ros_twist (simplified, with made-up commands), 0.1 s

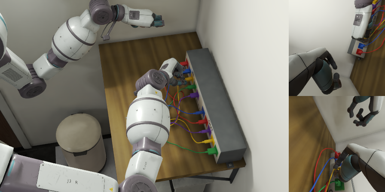R 734 234 56, 67 0 -75, 26 94 23, 0, tips 18 44 152, 29 63 153, 8 50 80. L 652 446 179, 55 42 -72, -81 45 -36, 5, tips 24 -40 133, 27 -77 135, 9 -54 93. Base. Camera 418 -641 1205, 10 58 -81, 98 -18 -1

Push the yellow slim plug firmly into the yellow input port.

right_twist: {linear: {x: 0.011, y: 0.004, z: 0.003}, angular: {x: 0.00, y: 0.00, z: 0.00}}
right_gripper: {position: 0.000}
right_thumb: {thumb_x: 0.024, thumb_y: 0.043, thumb_z: -0.005}
right_index: {index_x: 0.002, index_y: 0.014, index_z: 0.000}
right_middle: {middle_x: 0.000, middle_y: 0.000, middle_z: 0.000}
left_twist: {linear: {x: 0.000, y: 0.000, z: 0.000}, angular: {x: 0.00, y: 0.00, z: 0.00}}
left_gripper: {position: 0.005}
left_thumb: {thumb_x: 0.000, thumb_y: 0.000, thumb_z: 0.000}
left_index: {index_x: 0.000, index_y: 0.000, index_z: 0.000}
left_middle: {middle_x: 0.000, middle_y: 0.000, middle_z: 0.000}
cmd_vel: {linear: {x: 0.000, y: 0.000}, angular: {z: 0.00}}
